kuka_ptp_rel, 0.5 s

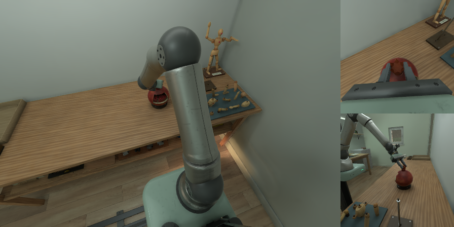R joints -1 32 9 110 84 -33 -57, 659 -13 184, 64 -39 -66, -52 -85 0, 34. Torso joints 482. Camera 0 126 736, 58 -20 -79, -33 -94 0

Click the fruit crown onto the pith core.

PTP_REL {A1 0.15, A2 -1.57, A3 0.25, A4 0.21, A5 2.14, A6 0.01, A7 -2.32}
GRIP(0.3)
